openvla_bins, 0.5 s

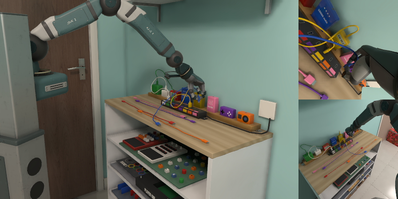R 238 5 1210, 21 98 0, 81 -18 56, 2, tips 18 34 106, 19 57 108, 7 45 63. Base. Camera 376, 1 -97 -24

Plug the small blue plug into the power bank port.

61 80 123 148 140 116 1 129 135 123 129 123 123 128 128 128 128 128 128
